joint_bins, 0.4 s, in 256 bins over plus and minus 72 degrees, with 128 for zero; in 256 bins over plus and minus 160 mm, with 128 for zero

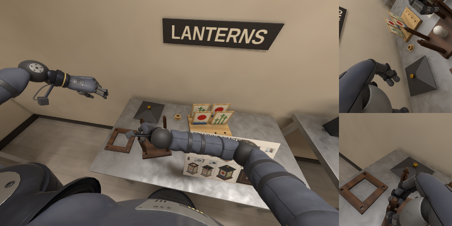R joints 51 3 -86 108 20 -70 89, 356 218 242, -17 44 -88, 93 37 0, 15, tips 15 31 124, 23 61 125, 6 61 125, -10 41 58, -21 38 54. L joints 71 94 -73 99 122 -55 -87, 475 468 371, 40 12 -91, -29 96 0, 50, tips 15 -14 124, 23 -80 125, 6 -79 125, -10 -40 66, -21 -39 60. Torso joints 838. Base. Head 12 50. Camera 125 17 765, 62 13 -77, 21 -98 0

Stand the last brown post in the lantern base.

126 128 125 125 125 133 129 1 128 128 128 128 128 128 128 128 128 128 128 128 128 128 128 128 128 128 128 128 128 128 132 128 128 128 128 128 128 128 128 128 128 128 128 128 128 128 128 128 128 128 128 128
